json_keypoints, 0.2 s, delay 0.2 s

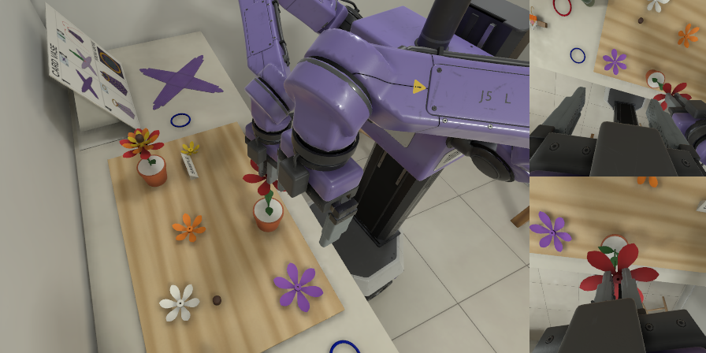R 450 8 965, 0 -1 -100, 21 -98 1, 15. L 499 185 1114, 0 0 -100, 0 -100 0, 94. Camera 677 352 1498, -32 -51 -80, -86 51 2
{"right": {"points": [450.2, 9.2, 1084.6, 446.6, 25.0, 964.4, 453.9, -9.5, 964.9]}, "left": {"points": [498.5, 184.7, 1233.9, 498.7, 127.6, 1113.9, 498.5, 241.6, 1113.8]}}

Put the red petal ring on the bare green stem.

{"right": {"points": [449.8, 13.4, 1072.8, 446.8, 28.5, 952.7, 453.5, -3.3, 952.9]}, "left": {"points": [498.5, 183.6, 1234.1, 498.7, 126.5, 1114.1, 498.5, 240.5, 1114.1]}}
